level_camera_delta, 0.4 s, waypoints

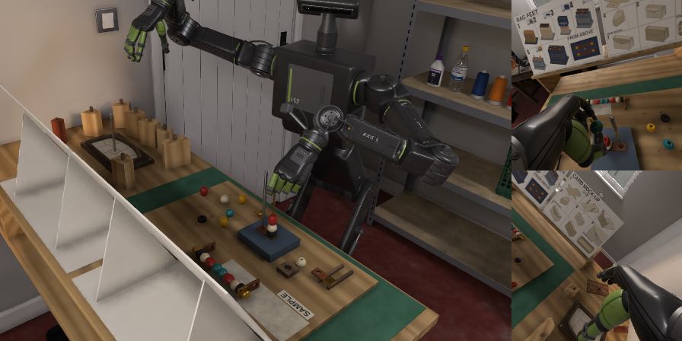R -289 415 1391, 0 100 0, -61 0 -79, 96, tips 15 -12 123, 21 106 124, 4 106 125, -13 107 122, -28 104 102. L 77 635 1004, -30 94 15, 48 1 88, 10, tips 18 -29 106, 18 -63 108, 7 -45 63, -10 -43 56, -22 -42 51. Base. Camera 817, 2 50 87, 100 -5 0

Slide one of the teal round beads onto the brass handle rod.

R500500500 L500530500500500500490t500495498i502509495m500500500r500500500l501501501 B500500500
